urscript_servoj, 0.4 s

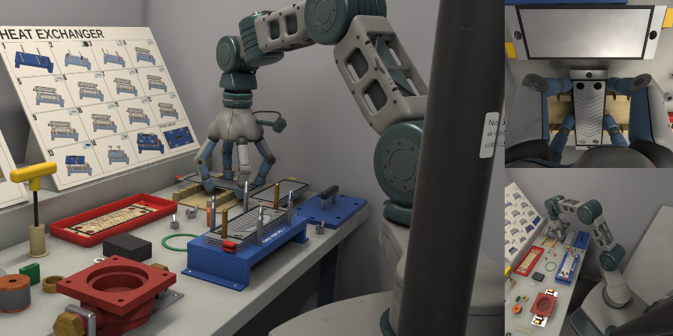R joints 29 -38 37 77 0 66 -70, 662 -12 30, 0 0 -100, 20 98 0, 80, tips 0 -49 156, 50 0 157, 0 50 157, -49 0 157. Torso joints 526. Base. Camera -356 491 369, 85 -45 -26, -46 -89 5
servoj([0.5054, -0.6564, 0.6448, 1.3469, 0.0062, 1.1512, -1.2259])
rq_move(127)
set_thumb([0.000, -0.049, 0.156])
set_index([0.050, 0.000, 0.157])
set_middle([0.000, 0.050, 0.157])
set_ring([-0.049, 0.000, 0.157])
set_torso([0.526])
set_base([0.000, 0.000, 0.0000])

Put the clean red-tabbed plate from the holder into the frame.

servoj([0.4932, -0.6404, 0.6128, 1.3172, 0.0055, 1.2110, -1.2292])
rq_move(150)
set_thumb([0.000, -0.036, 0.154])
set_index([0.027, 0.000, 0.151])
set_middle([0.000, 0.027, 0.151])
set_ring([-0.027, 0.000, 0.151])
set_base([0.000, 0.000, -0.0002])
